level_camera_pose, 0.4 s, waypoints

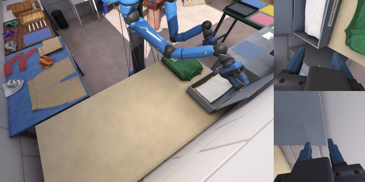R 555 604 398, 50 44 -75, 24 -90 -37, 43. L 599 765 830, 36 76 -55, -42 65 63, 71. Base. Camera 1792, -5 85 52, 100 6 0
R639651349550544425524410463043 L650691458536576445458565563071 B500500500

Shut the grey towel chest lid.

R642650343550544425524410463043 L650691457
